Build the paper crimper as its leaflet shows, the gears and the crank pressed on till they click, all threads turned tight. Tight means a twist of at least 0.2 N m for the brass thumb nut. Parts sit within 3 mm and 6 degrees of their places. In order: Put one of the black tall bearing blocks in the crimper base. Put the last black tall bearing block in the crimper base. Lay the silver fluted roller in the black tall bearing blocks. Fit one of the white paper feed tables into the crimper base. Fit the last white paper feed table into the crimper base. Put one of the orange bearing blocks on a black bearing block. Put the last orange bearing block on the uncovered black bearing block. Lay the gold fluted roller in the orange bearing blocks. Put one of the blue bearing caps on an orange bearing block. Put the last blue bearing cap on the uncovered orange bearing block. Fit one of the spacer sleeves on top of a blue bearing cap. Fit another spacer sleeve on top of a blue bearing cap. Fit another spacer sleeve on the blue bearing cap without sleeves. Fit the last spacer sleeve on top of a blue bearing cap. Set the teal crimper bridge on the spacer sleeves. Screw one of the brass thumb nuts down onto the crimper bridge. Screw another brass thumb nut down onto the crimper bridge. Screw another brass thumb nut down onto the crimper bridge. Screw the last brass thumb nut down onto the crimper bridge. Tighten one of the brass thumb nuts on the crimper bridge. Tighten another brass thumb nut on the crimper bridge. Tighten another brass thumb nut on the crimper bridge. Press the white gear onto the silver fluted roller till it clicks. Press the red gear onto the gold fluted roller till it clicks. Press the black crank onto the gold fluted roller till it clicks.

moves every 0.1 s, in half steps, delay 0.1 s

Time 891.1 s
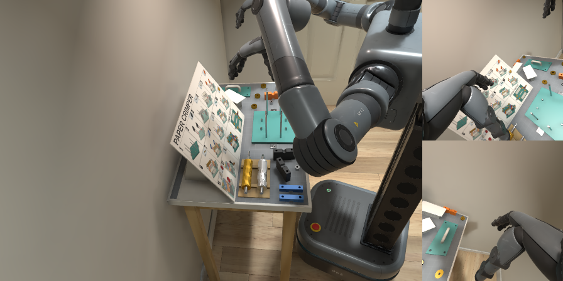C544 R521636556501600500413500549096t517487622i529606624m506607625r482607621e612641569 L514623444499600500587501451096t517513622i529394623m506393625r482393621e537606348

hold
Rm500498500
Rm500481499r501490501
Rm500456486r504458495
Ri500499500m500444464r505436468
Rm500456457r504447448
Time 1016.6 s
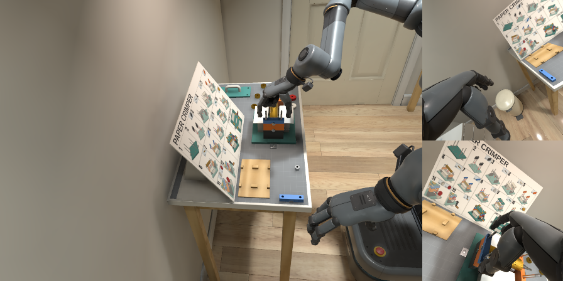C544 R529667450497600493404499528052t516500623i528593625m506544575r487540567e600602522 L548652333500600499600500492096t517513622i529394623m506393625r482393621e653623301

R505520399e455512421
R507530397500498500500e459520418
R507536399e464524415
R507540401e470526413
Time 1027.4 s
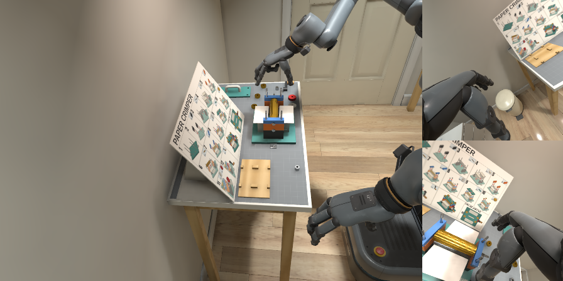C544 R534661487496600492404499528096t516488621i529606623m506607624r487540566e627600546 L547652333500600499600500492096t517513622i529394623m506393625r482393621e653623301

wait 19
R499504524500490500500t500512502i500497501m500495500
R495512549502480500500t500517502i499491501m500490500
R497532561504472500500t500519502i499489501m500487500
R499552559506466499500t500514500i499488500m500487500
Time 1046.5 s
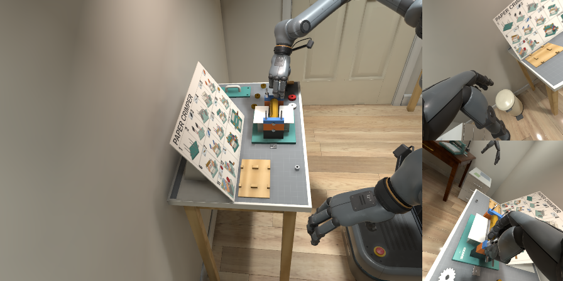C544 R540672485496600494459493409018t517530624i525565624m506564625r487542558e627604547 L547652333500600499600500492096t517513622i529394623m506393625r482393621e653623301

R500496500r500499505
R500474500r500499505
R502452498e506480497
R505442491e508476497
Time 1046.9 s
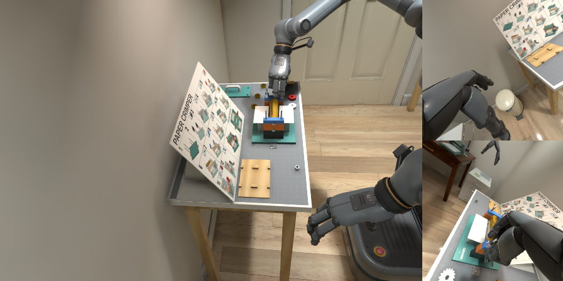C544 R540670485496600494459493409024t517526623i525567624m506567625r487540565e628604547 L547652333500600499600500492096t517513622i529394623m506393625r482393621e653623301

R508446479
R514468446
R521494415500502498500
R523518401502502498500e470492481
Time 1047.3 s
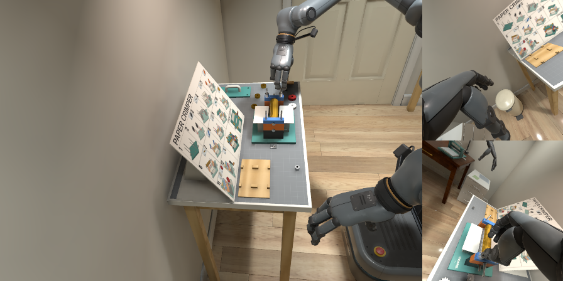C544 R542660480496600494459493409024t517526623i525567624m506567625r487540567e628600547 L547652333500600499600500492096t517513622i529394623m506393625r482393621e653623301

R521530397502504500500e459490472
R517540398502504500500e452492467
R513546400502504500500e443498458
R507550401500504498500e438502451
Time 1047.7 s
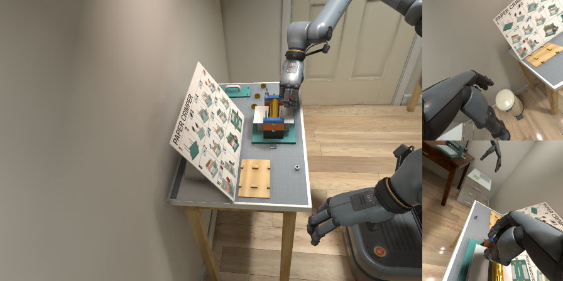C544 R547667455497600496457495410024t517526623i525567624m506567625r487540567e617598539 L547652332500600499600500492096t517513622i529394623m506393625r482393621e653623301

R505552401500504498500
R499554401502504500500
R495554404502504500500
R488556407500506500500
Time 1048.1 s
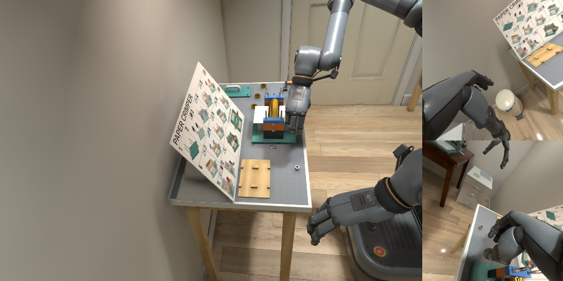C544 R547678434499600498454497411024t517526623i525567624m506567625r487540567e603601525 L547652333500600499600500492096t517513622i529394623m506393625r482393621e653623301

R480556414
R480548430500504502500
R482534450e473526453
R487516475
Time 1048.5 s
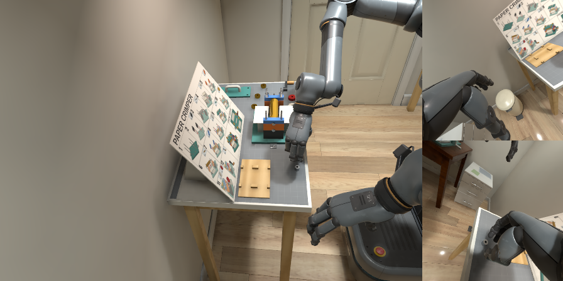C544 R544688418499600498452498412024t517526623i525567624m506567625r487540567e595608514 L547652332500600499600500492096t517513622i529394623m506393625r482393621e653623301

hold
R498500502
R500500502500500500500
hold
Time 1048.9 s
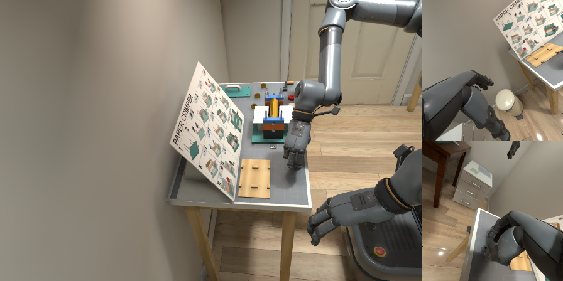C544 R543690414499600498451498413024t517526623i525567624m506567625r487540567e593609511 L547652333500600499600500492096t517513622i529394623m506393625r482393621e653623301

hold
R498516500
R498532500
R500536500
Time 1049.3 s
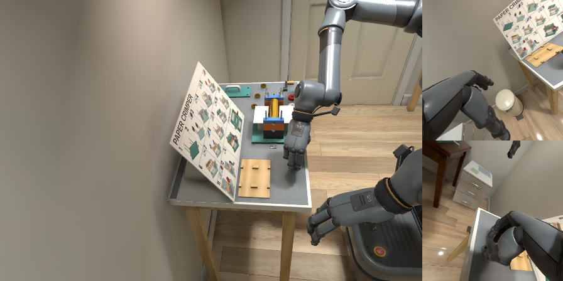C544 R543691414499600498451498413024t517526623i525567624m506567625r487540567e593610511 L547652332500600499600500492096t517513622i529394623m506393625r482393621e653623301

R500528500
R500516502
hold
hold
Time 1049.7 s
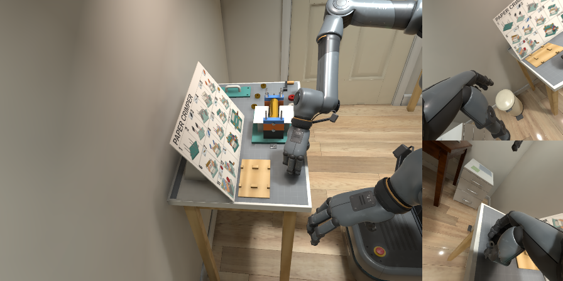C544 R543697415499600498451498413024t517526623i525567624m506567625r487540567e592614510 L547652332500600499600500492096t517513622i529394623m506393625r482393621e653623301

hold
Rt500505500i500496500m500495500
hold
Ri500496500m500495500
Rt500504500i500496500m500495500
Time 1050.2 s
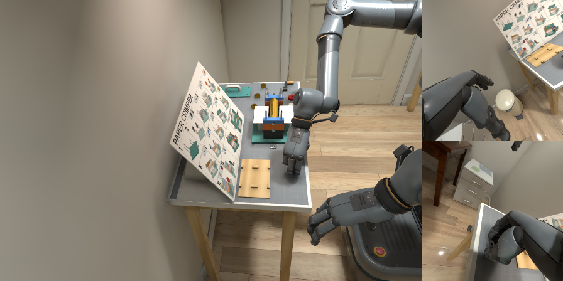C544 R543697415499600498451498413018t517529624i525565624m506563625r487540567e592614510 L547652332500600499600500492096t517513622i529394623m506393625r482393621e653623301

Rt500504500i500496500m500495500
Rt500504500i500496500m500495500
Rt500504500i500496500m500495500
Rt500499500i500496500m500499500
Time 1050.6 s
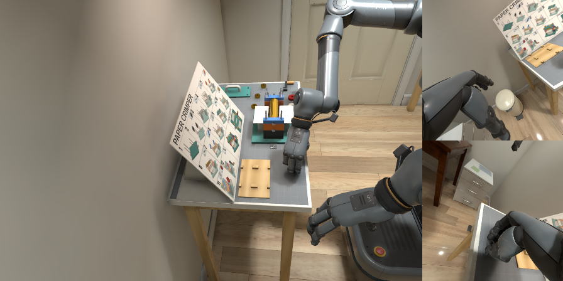C544 R543697415499600498451498413009t517534624i525560624m506558625r487540567e592614510 L547652333500600499600500492096t517513622i529394623m506393625r482393621e653623301

Rt500501500i500499500m500499500
Rt500506498i500498499m500497498r500500499
Rt501512497i500497499m500495498r500500497
Rt501511497
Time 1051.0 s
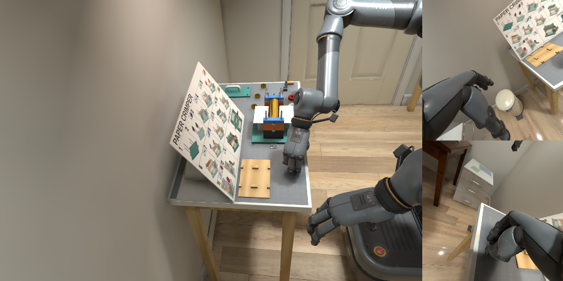C544 R543697415499600498451498413007t517533624i525558625m506557625r487540566e592614510 L547652333500600499600500492096t517513622i529394623m506393625r482393621e653623301

R500486500i500496499m500495498r500500497
R500464502r500500497
R499440508i500495498
R496420521r500500497
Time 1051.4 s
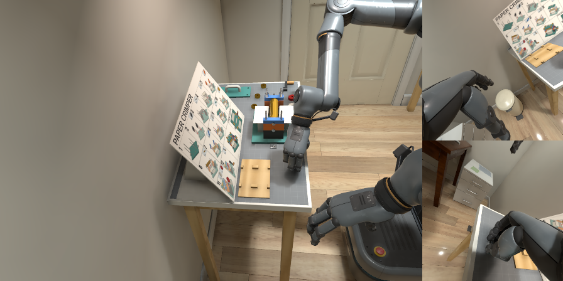C544 R543692415499600498451498413005t517536623i525559625m506556625r487540562e593609512 L547652332500600499600500492096t517513622i529394623m506393625r482393621e653623301

R494410533e525438527
R491410547r500500497
R490416557500494500500t501510497i500495498m500494497
R487424566500490498500t501512496i500494498m500493497r500501498
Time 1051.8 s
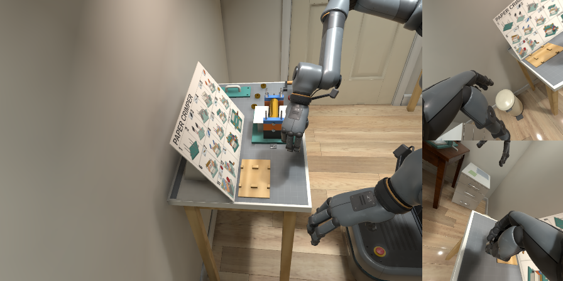C544 R541676422498600498451498413005t517536623i525558624m506556625r487540560e598600517 L547652332500600499600500492096t517513622i529394623m506393625r482393621e653623301

R484432574502488498500
R481440581502488500500r500501499
R481456583500492500500r500501499
R481474583r500501499e530502535
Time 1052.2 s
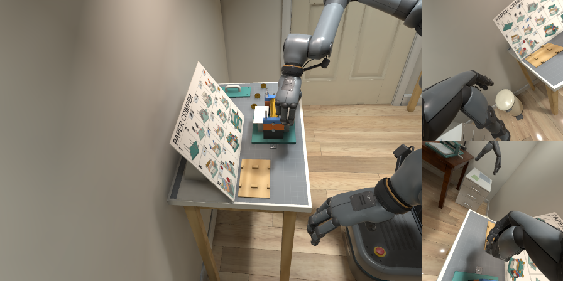C544 R538661437498600498458498409004t517536623i525558624m506556625r487541558e605598527 L547652333500600499600500491096t517513622i529394623m506393625r482393621e653623301

R485496568
R491516541
R494524521
hold
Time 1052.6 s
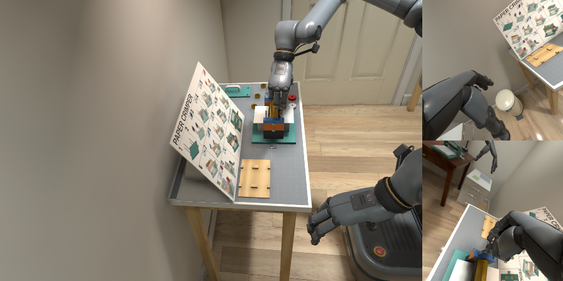C544 R535660451499600498459497409004t517536623i525558624m506556625r486542557e610600533 L547652333500600499600500492096t517513622i529394623m506393625r482393621e653623301

R500504500
hold
hold
R502504502498498502500
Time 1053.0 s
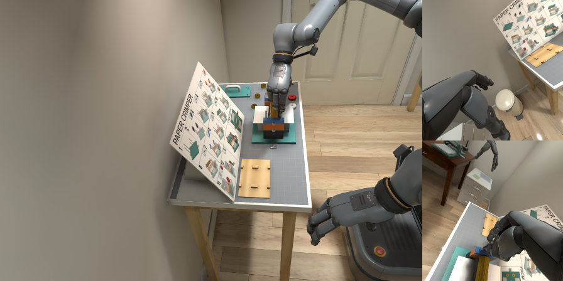C544 R535661452499600498459498409004t517536623i525559624m506556625r486542557e610600533 L547652333500600499600500492096t517513622i529394623m506393625r482393621e653623301

R504508504
R503510506498500502500
R500510504
R500508500
